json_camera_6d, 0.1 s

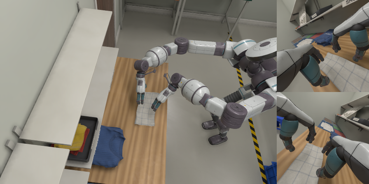R 29 47 1581, 4 70 71, -20 70 -68, 67, tips 21 14 153, 30 102 154, 6 102 154. L 139 94 1555, -27 58 77, 57 -55 61, 67, tips 21 -14 153, 30 -101 154, 5 -102 154. Base. Camera 2194, 7 -58 -81
{"right": {"position": [0.029, 0.047, 1.581], "rotation": [0.979, 0.112, -0.171, -0.199, 0.702, -0.684], "gripper": 0.067, "thumb": [0.021, 0.014, 0.153], "index": [0.030, 0.102, 0.154], "middle": [0.006, 0.102, 0.154]}, "left": {"position": [0.139, 0.094, 1.555], "rotation": [-0.780, -0.600, 0.179, 0.566, -0.553, 0.612], "gripper": 0.067, "thumb": [0.021, -0.014, 0.153], "index": [0.030, -0.101, 0.154], "middle": [0.005, -0.102, 0.154]}, "base": [0.000, 0.000, 0.000]}

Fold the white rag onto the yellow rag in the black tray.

{"right": {"position": [0.024, 0.062, 1.587], "rotation": [0.992, 0.035, -0.123, -0.109, 0.738, -0.665], "gripper": 0.067, "thumb": [0.021, 0.014, 0.153], "index": [0.030, 0.101, 0.154], "middle": [0.006, 0.102, 0.154]}, "left": {"position": [0.131, 0.096, 1.568], "rotation": [-0.827, -0.548, 0.121, 0.495, -0.611, 0.618], "gripper": 0.067, "thumb": [0.021, -0.014, 0.153], "index": [0.030, -0.102, 0.154], "middle": [0.005, -0.101, 0.154]}, "base": [0.000, 0.000, 0.000]}
